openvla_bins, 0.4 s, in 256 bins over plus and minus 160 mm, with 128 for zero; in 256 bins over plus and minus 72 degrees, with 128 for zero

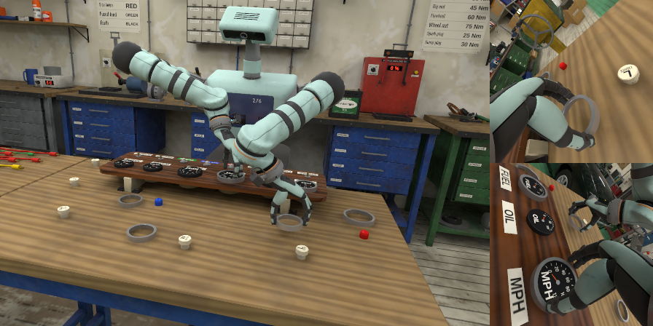R -40 18 932, -6 95 30, 47 29 -83, 65, tips 13 1 105, 20 79 106, 5 78 105. L 103 133 761, -6 95 30, -99 -1 -14, 58, tips 12 -5 104, 20 -75 105, 5 -75 105. Base. Camera 390, 6 -95 -30

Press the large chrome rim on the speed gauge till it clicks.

127 140 130 128 128 128 198 127 128 128 128 128 128 128 128 128 128 128 128 128 128 128 136 128 128 128 128 128 128 128 128 128 128 128 128
